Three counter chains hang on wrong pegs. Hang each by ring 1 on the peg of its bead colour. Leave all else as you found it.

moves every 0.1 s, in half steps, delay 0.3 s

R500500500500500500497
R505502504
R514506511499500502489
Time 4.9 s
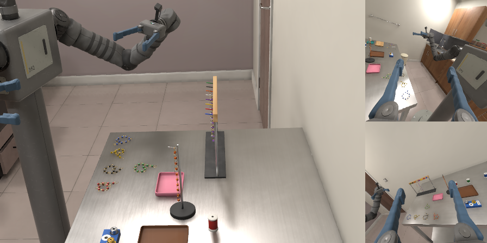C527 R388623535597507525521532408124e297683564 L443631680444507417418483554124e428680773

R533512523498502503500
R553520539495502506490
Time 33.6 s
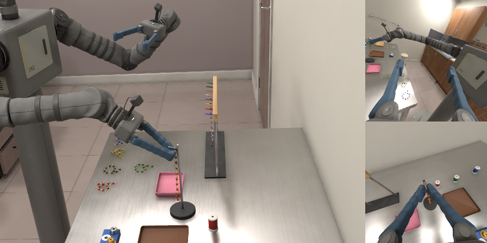C527 R486670533580556479475500403005e351634546 L443631680444507417418483554124e428680773

R449492506
R447490510
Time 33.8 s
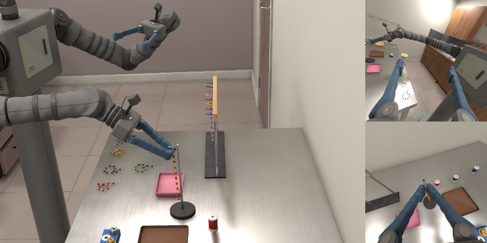C527 R484669533580556479475500403005e349633546 L443631680444507417418483554124e428680773

R452490519
R460492529500498500500
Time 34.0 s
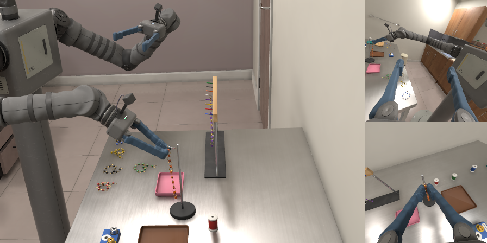C527 R480669534580556479475500403005e346633545 L443631680444507417418483554124e428680773

R480494545
R499498560500496500500
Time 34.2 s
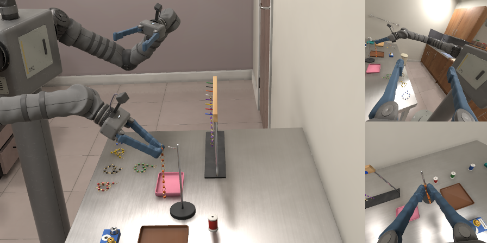C527 R476668534580556479475500403005e342632543 L443631680444507417418483554124e428680773

R520500579500496500500
R533500594500494500500e544500509
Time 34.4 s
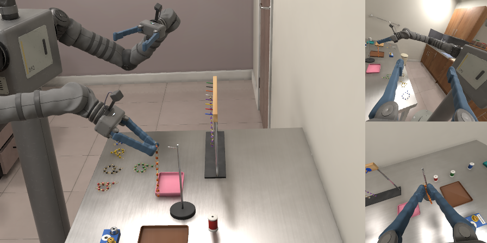C527 R473667537580556479475500403005e338632543 L443631680444507417418483554124e428680773

R544502610500494500500e559500515
R549502616500492500500e569500518
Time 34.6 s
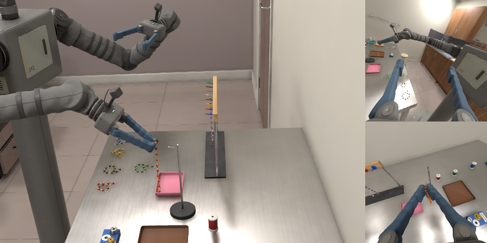C527 R473667542580556480476499403005e337632543 L443631680444507417418483554124e428680773

R551502623500492500500e577504524
R553502624502492501500e581504530
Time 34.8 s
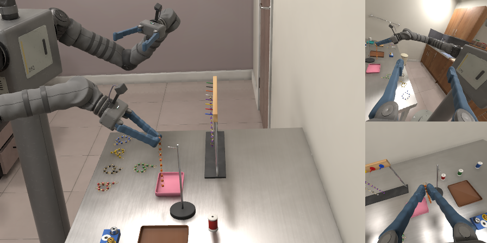C527 R476667550581556481478500402005e341632543 L443631680444507417418483554124e428680773

R553502627500492500500e584504535
R553502627500492500500e586504539
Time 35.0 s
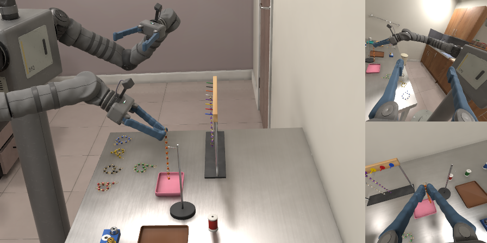C527 R480667560581556483480500402005e346632545 L443631680444507417418483554124e428680773

R553502627500492500500e587502545
R553500627500492500500e588502550
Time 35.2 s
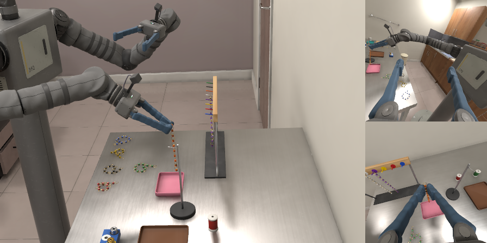C527 R484667571581556485482500402005e353633547 L443631680444507417418483554124e428680773

R553500627500492500500e587502555
R553502627500492500500e585502561
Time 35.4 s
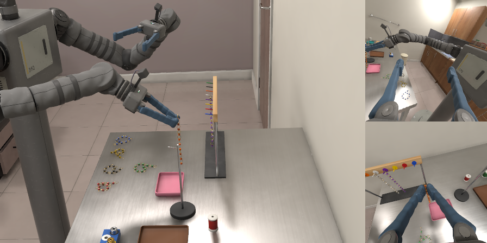C527 R489668582582556487485500401005e360633550 L443631680444507417418483554124e428680773

R552502626501492498500e582502564
R550502622500494500500
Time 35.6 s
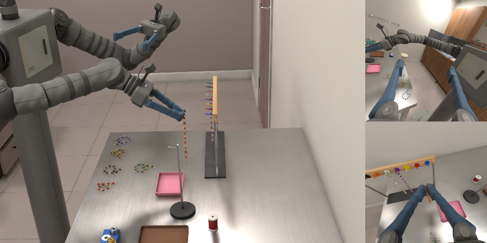C527 R494668592582556489487500401005e367633554 L443631680444507417418483554124e428680773

R545502611500494500500
R541502597500494500500
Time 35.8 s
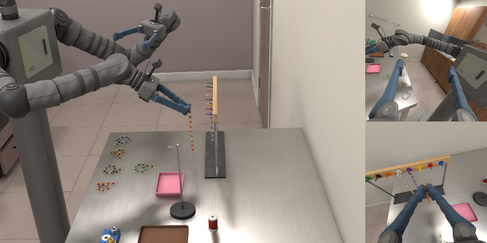C527 R498668603582556491489500401005e375633559 L443631680444507417418483554124e428680773

R531502580
R525500565501496498500
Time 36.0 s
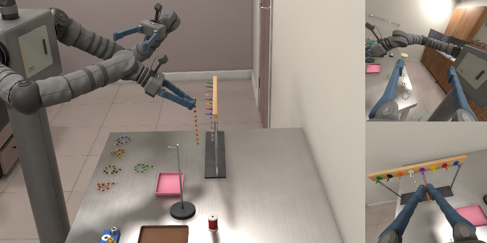C527 R502668613582556492491500400005e382633565 L443631680444507417418483554124e428680773

R518500545
R512500530
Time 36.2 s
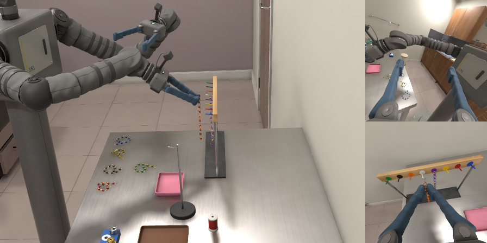C527 R506668621582557494493500400005e387633570 L443631680444507417418483554124e428680773

R506500515500498500500
hold
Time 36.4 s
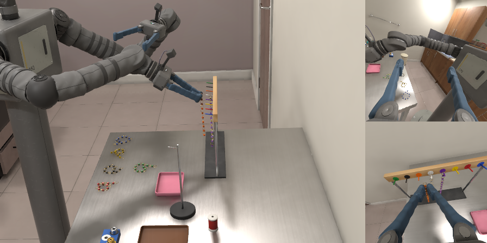C527 R508668627582556495494500400005e391634574 L443631680444507417418483554124e428680773

hold
R500500500
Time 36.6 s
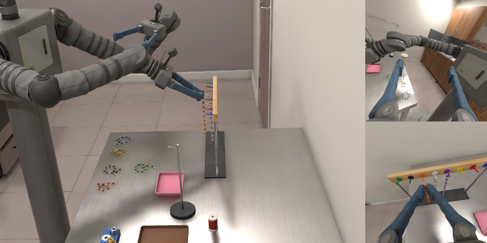C527 R509668629583556495494500400005e392634576 L443631680444507417418483554124e428680773

hold
hold
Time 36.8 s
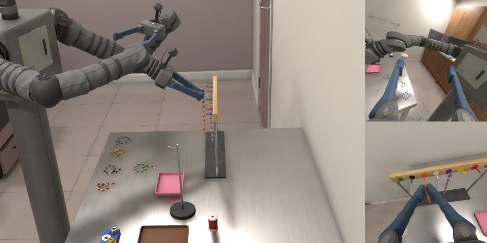C527 R509668629583556495494500400005e393634577 L443631680444507417418483554124e428680773

R506502499
R511502499
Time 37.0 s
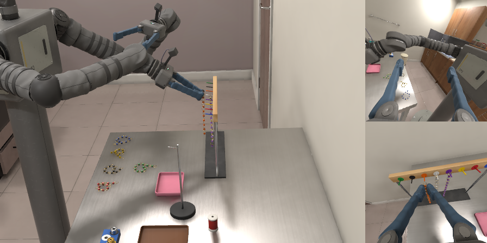C527 R509668629583556495494500400005e393634577 L443631680444507417418483554124e428680773

R518504499
R520504500
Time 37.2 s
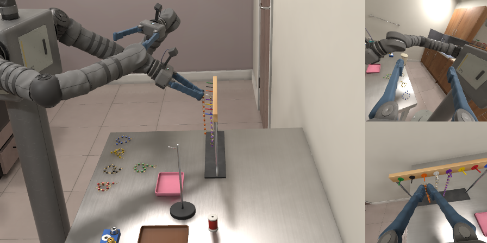C527 R509668629583556495494500400005e393634577 L443631680444507417418483554124e428680773

R520504500
R520504500
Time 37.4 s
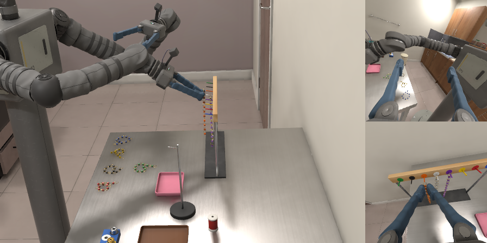C527 R510668629583556495494500400005e393634577 L443631680444507417418483554124e428680773

R518504499
R517504498
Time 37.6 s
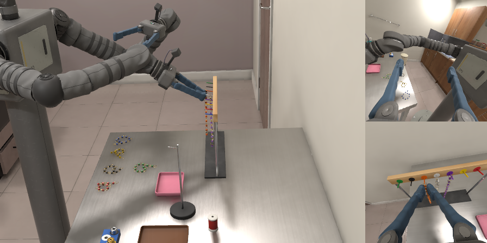C527 R512669629583556495495500400005e394635578 L443631680444507417418483554124e428680773

R513504500
R510506500500500500507
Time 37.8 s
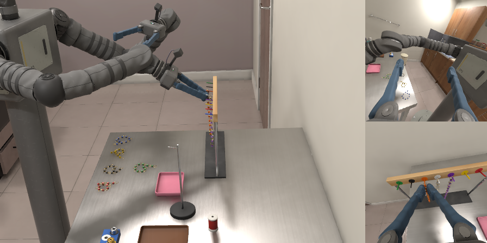C527 R513669629583556495494500400005e395635579 L443631680444507417418483554124e428680773

hold
R503502500
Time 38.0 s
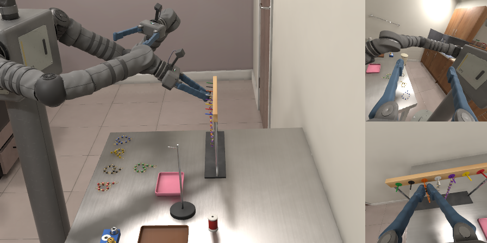C527 R515669629582556495494500400005e395635580 L443631680444507417418483554124e428680773

R501500498
hold
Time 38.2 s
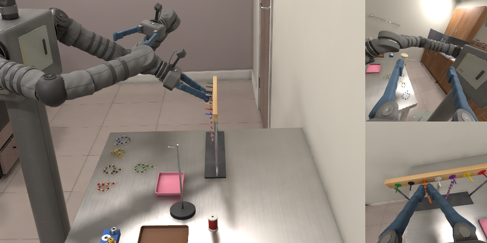C527 R516670629582556496495500400005e396635581 L443631680444507417418483554124e428680773

hold
hold
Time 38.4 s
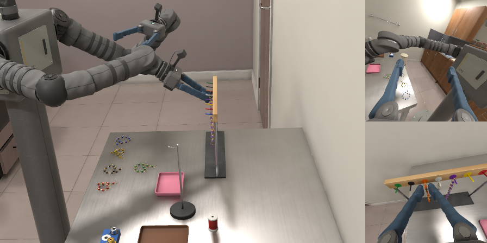C527 R516670629582556496494500400013e396636581 L443631680444507417418483554124e428680773

hold
R493500499
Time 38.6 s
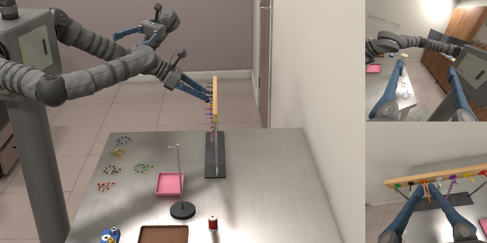C527 R516670629582556496494500400013e396636581 L443631680444507417418483554124e428680773

R484500501
R469500501
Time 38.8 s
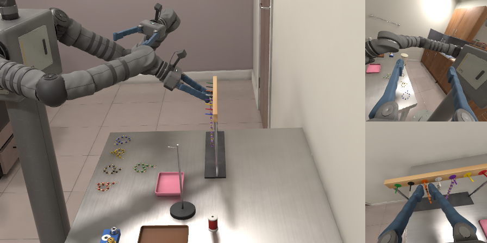C527 R516670629582556496494500400013e396636581 L443631680444507417418483554124e428680773

R456498501500500500508
R445492496e473486464
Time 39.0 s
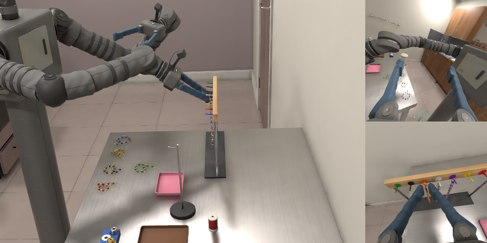C527 R515670629582556495494500400013e396636581 L443631680444507417418483554124e428680773

R437484487500500500526
R426472475
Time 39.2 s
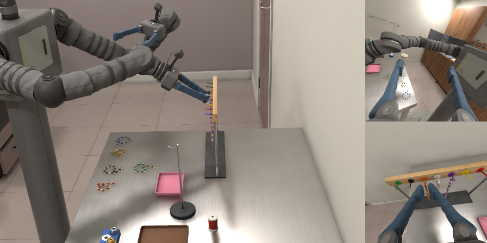C527 R513670629583556495494500400013e395636580 L443631680444507417418483554124e428680773

R416462465499500502540
R412458460499500502531
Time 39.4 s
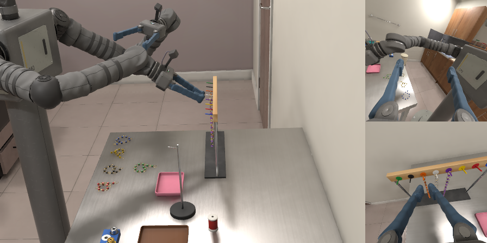C527 R508669629583556495494500400013e393635577 L443631680444507417418483554124e428680773

R418458462499500502509
R436468468
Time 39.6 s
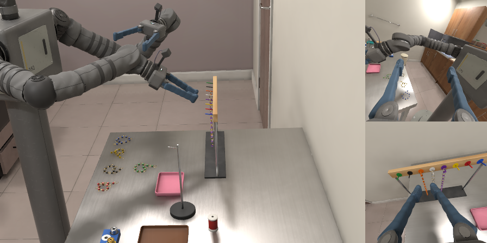C527 R502667627583556495494500400037e389633572 L443631680444507417418483554124e428680773

R456476478
R476486489
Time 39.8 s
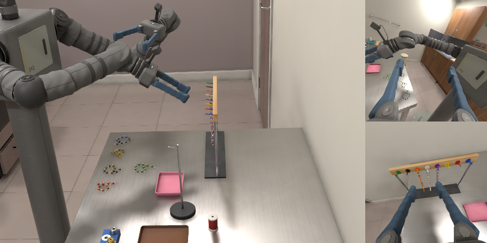C527 R494663623583556495494500400059e384631567 L443631680444507417418483554124e428680773

hold
hold
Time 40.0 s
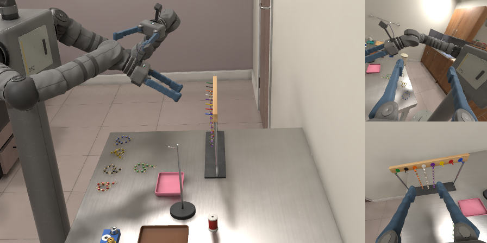C527 R489660620583556495494499400060e380629563 L443631680444507417418483554124e428680773

hold
hold
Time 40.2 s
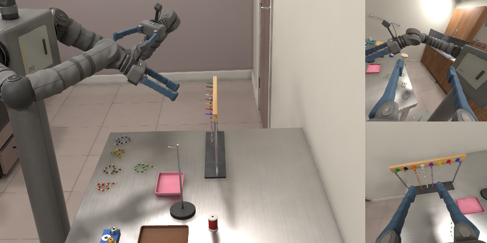C527 R487659620583556495494499400060e377628561 L443631680444507417418483554124e428680773

hold
hold
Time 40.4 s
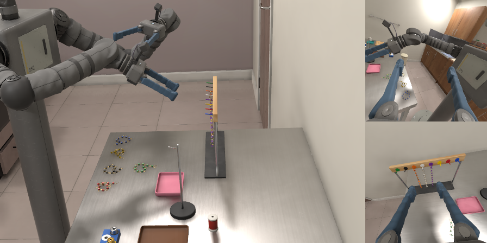C527 R487659620582556495494499400060e377628561 L443631680444507417418483554124e428680773

hold
hold
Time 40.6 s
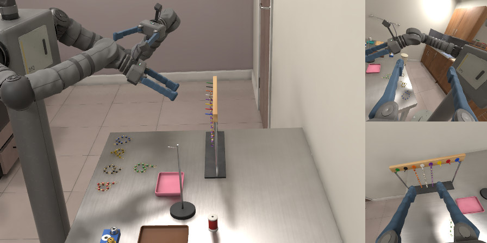C527 R487659620582556495494499400060e377628561 L443631680444507417418483554124e428680773

hold
hold
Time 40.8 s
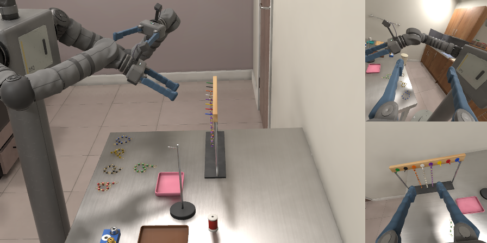C527 R487659620582556495494499400060e377628561 L443631680444507417418483554124e428680773

hold
hold
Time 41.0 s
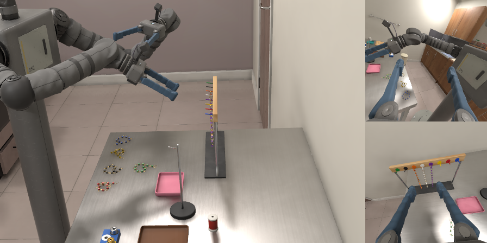C527 R487659620582556495494499400060e377628561 L443631680444507417418483554124e428680773

hold
hold
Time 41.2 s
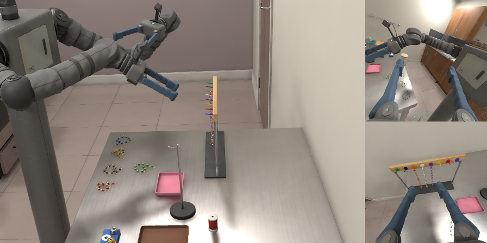C527 R487659620582556495494499400060e377628561 L443631680444507417418483554124e428680773

hold
hold
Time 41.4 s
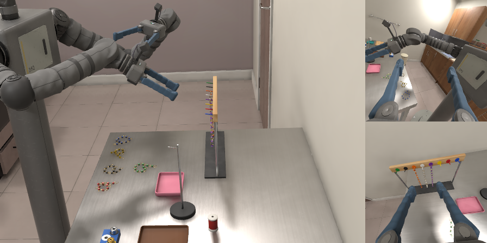C527 R487659620582556495494499400060e377628561 L443631680444507417418483554124e428680773

hold
hold
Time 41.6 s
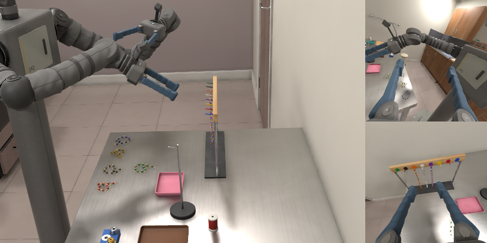C527 R487659620582556495494499400060e377628561 L443631680444507417418483554124e428680773

hold
hold
